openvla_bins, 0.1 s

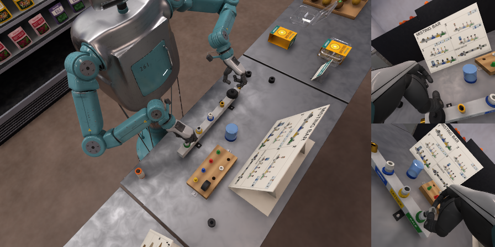R 3 73 1074, 9 53 85, 90 32 -29, 6, tips 18 31 106, 18 61 107, 6 44 67. L 219 -173 1112, -3 73 68, -89 -33 31, 15, tips 17 -26 106, 17 -68 108, 7 -44 74. Base. Camera 1049, -9 -52 -85

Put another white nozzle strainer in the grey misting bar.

128 129 130 127 128 128 14 128 128 128 128 128 128 128 128 128 128 128 128 128 128 128 41 128 128 128 128 128 128 128 128 128 128 128 128
